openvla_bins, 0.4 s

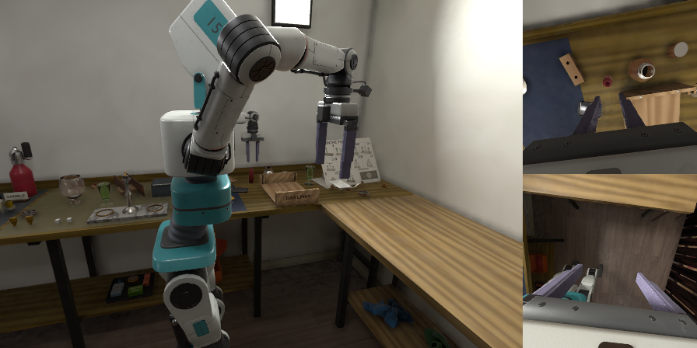R 187 -21 728, -1 95 30, 23 29 -93, 128. L -53 -87 1651, -1 96 29, 97 -7 24, 43. Base. Camera 569, 1 -95 -30

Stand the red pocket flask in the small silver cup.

128 128 128 128 128 128 255 120 141 147 128 126 129 86 128 128 128
